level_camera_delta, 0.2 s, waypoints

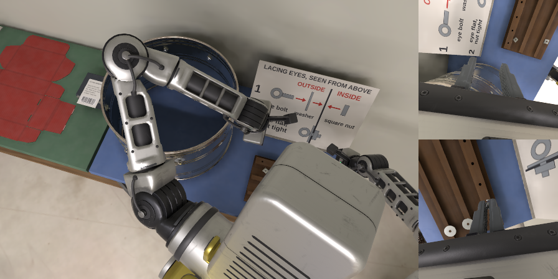R 391 1002 343, -27 92 27, 39 -15 91, 6. L 157 813 402, 28 91 29, -23 36 -90, 42. Base. Camera 1117, 1 91 41, 100 -1 0

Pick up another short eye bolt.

R504481483519506524494 L530520485496500502500 B500500500
